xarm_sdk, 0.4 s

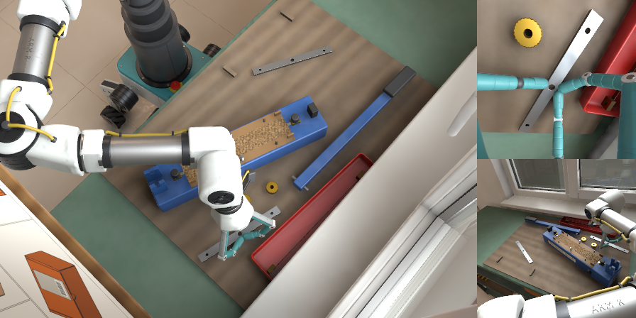R 643 -417 -8, 18 -7 -98, 91 -37 19, 12, tips 0 -20 167, 6 6 168, -5 6 168. Base. Camera 818 -594 1136, -24 27 -93, 82 57 -5
arm.set_servo_cartesian([643.4, -417.5, -7.5, 168.8, -0.1, 67.8])
arm.set_gripper_position(56)
arm.move_thumb(0.0, -20.3, 167.1)
arm.move_index(5.8, 5.9, 167.7)
arm.move_middle(-5.4, 5.9, 167.6)
base.move(0.0, 0.0, 0.0)

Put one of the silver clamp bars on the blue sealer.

arm.set_servo_cartesian([642.4, -417.5, 2.3, 168.9, -0.1, 67.7])
arm.set_gripper_position(0)
arm.move_thumb(0.0, -14.1, 165.1)
arm.move_index(0.0, 0.5, 163.8)
arm.move_middle(0.2, 0.5, 163.8)
base.move(0.1, 0.0, 0.0)
